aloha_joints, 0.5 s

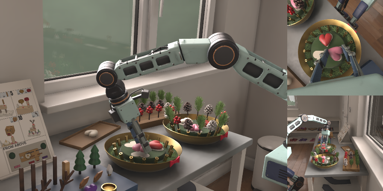R joints -48 58 -13 55 -1 93 153, 464 324 85, -19 -42 -89, -91 41 0, 55. Torso joints 232. Base. Camera -306 1209 596, 63 -72 -28, -74 -67 6
[-0.836, 1.011, -0.220, 0.952, -0.024, 1.629, 2.678, 0.40, 0.232, 0.000, 0.000, 0.000]

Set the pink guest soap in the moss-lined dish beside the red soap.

[-0.845, 1.016, -0.219, 0.967, -0.021, 1.610, 2.686, 0.37, 0.232, 0.000, 0.000, 0.000]
